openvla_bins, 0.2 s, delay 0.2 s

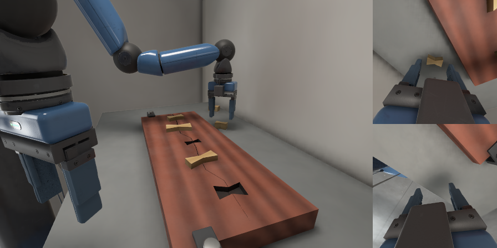R -152 94 239, 3 94 34, 90 12 -41, 69. L 133 -36 706, 3 94 34, -88 -14 45, 66. Base. Camera 228, -3 -94 -34

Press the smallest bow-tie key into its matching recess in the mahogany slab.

128 128 128 128 128 128 187 128 140 132 128 128 128 179 128 128 128
